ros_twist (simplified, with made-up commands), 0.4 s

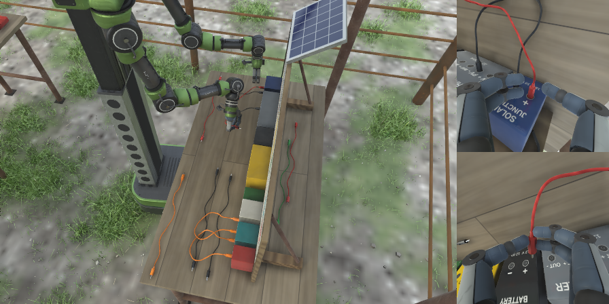R 467 -91 935, 17 -6 -98, 33 94 0, 6, tips 0 -13 127, 12 9 130, -12 10 131. L 559 248 938, 3 -43 -90, -1 90 -43, 25, tips 0 22 130, 12 -21 131, -12 -20 131. Base. Camera 526 -1125 2248, -5 56 -83, 100 9 0

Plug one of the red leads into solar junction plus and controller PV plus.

right_twist: {linear: {x: -0.002, y: 0.000, z: 0.004}, angular: {x: 0.00, y: -0.01, z: 0.00}}
right_gripper: {position: 0.000}
right_thumb: {thumb_x: 0.000, thumb_y: 0.000, thumb_z: 0.000}
right_index: {index_x: 0.000, index_y: 0.000, index_z: 0.000}
right_middle: {middle_x: 0.000, middle_y: 0.000, middle_z: 0.000}
left_twist: {linear: {x: -0.071, y: -0.001, z: 0.016}, angular: {x: -0.02, y: -0.01, z: 0.67}}
left_gripper: {position: 0.025}
left_thumb: {thumb_x: 0.000, thumb_y: 0.000, thumb_z: 0.000}
left_index: {index_x: 0.000, index_y: 0.000, index_z: 0.000}
left_middle: {middle_x: 0.000, middle_y: 0.000, middle_z: 0.000}
cmd_vel: {linear: {x: 0.000, y: 0.000}, angular: {z: 0.000}}
